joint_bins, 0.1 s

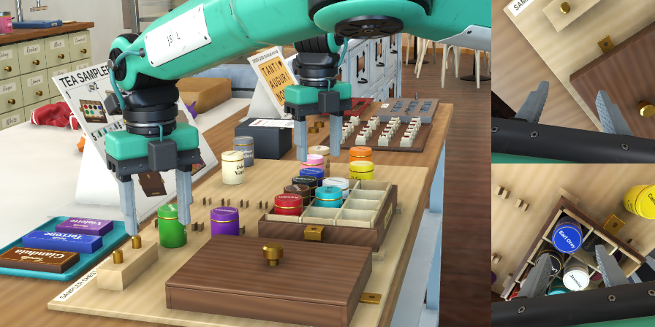R joints 99 29 -104 109 -86 78 -56, 522 -71 121, 0 0 -100, -71 -71 0, 58. L joints 111 48 -123 90 105 -73 -10, 640 349 129, 0 -1 -100, -70 -71 1, 63. Torso joints 555. Base. Camera 231 1196 451, 31 -92 -26, -95 -31 -3

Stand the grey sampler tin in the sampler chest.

127 135 128 121 128 129 115 135 128 128 128 128 128 128 128 146 128 128 128 128
